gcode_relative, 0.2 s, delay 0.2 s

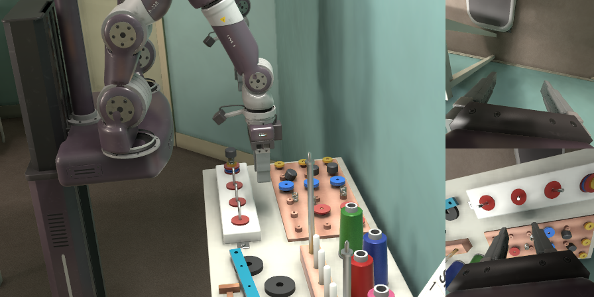R 346 -229 89, -1 -1 -100, 2 100 -1, 49. L 357 315 121, 0 0 -100, 0 100 0, 94. Base. Camera 199 -1622 776, 4 91 -41, 99 -8 -7

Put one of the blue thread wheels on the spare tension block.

T1 G91 G1 X24.0 Y27.7 Z-21.8
